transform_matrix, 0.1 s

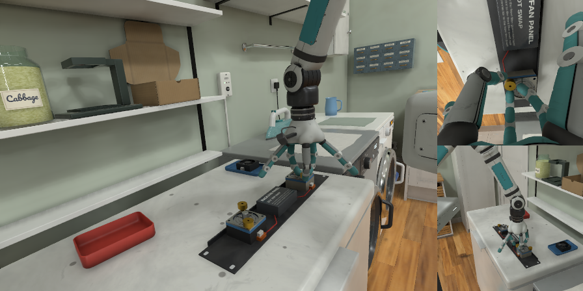R 511 93 56, 0 0 -100, 88 -47 0, 28, tips 0 -22 146, 112 -36 129, 13 17 146, -13 18 146, -112 -36 129. Base. Camera -27 470 313, 94 -25 -24, -29 -95 -11
matrix: 0.475 0.880 -0.004 0.511 0.880 -0.475 0.001 0.093 -0.001 -0.004 -1.000 0.056; gripper: 0.028; thumb: 0.000 -0.022 0.146; index: 0.112 -0.036 0.129; middle: 0.013 0.017 0.146; ring: -0.013 0.018 0.146; little: -0.112 -0.036 0.129
base: 0.000 0.000 0.000

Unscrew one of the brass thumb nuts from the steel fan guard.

matrix: 0.810 0.586 -0.001 0.511 0.586 -0.810 0.006 0.092 0.003 -0.005 -1.000 0.056; gripper: 0.027; index: 0.113 -0.036 0.129; middle: 0.012 0.017 0.146; little: -0.113 -0.036 0.129
